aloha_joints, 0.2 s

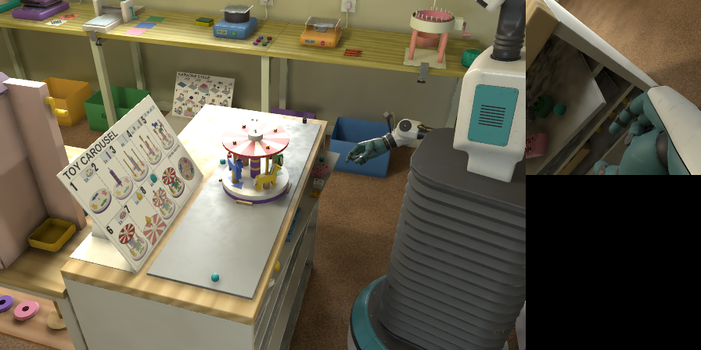R joints -9 21 107 65 -43 48, 433 -173 687, 23 94 -27, 84 -33 -43, 21, tips 15 22 124, 15 72 125, 6 44 75, -10 40 66, -22 39 60. Torso joints 264. Base. Camera -46 1237 1652, 43 -69 -58, -85 -53 0
[-0.159, 0.359, 1.859, 1.126, -0.746, 0.845, 0.22, 0.015, 0.022, 0.124, 0.015, 0.072, 0.125, 0.006, 0.044, 0.075, -0.010, 0.040, 0.066, -0.022, 0.039, 0.060, 0.264, 0.000, 0.000, 0.000]

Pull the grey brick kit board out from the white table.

[-0.153, 0.354, 1.844, 1.167, -0.773, 0.984, 0.22, 0.015, 0.022, 0.124, 0.015, 0.072, 0.125, 0.006, 0.044, 0.075, -0.010, 0.040, 0.066, -0.021, 0.039, 0.060, 0.264, 0.000, 0.000, 0.000]
